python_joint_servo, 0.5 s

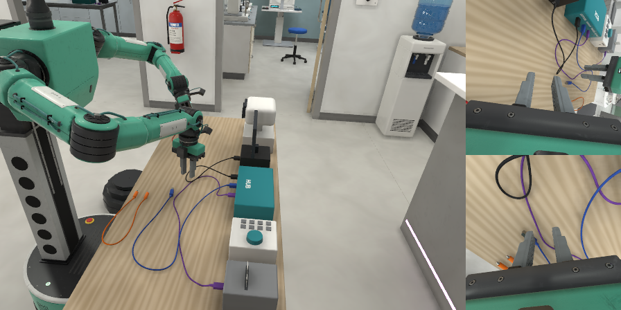R joints 83 34 -100 100 82 -82 5, 564 -149 904, -4 -7 -100, 89 -46 0, 28. L joints 55 61 -77 123 -117 34 -107, 527 144 948, 40 -65 -64, -1 -71 71, 27. Torso joints 685. Base. Camera 775 -1108 1573, -5 85 -52, 100 8 4
right.servo_j([1.446, 0.595, -1.748, 1.739, 1.428, -1.425, 0.082])
right.gripper.move(0.028)
left.servo_j([0.963, 1.068, -1.340, 2.145, -2.049, 0.597, -1.869])
left.gripper.move(0.027)
torso.move(0.685)
base.move(0.000, 0.000, 0.000)

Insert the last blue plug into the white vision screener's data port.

right.servo_j([1.469, 0.514, -1.883, 1.867, 1.314, -1.558, -0.172])
left.servo_j([0.964, 1.069, -1.339, 2.146, -2.048, 0.599, -1.869])
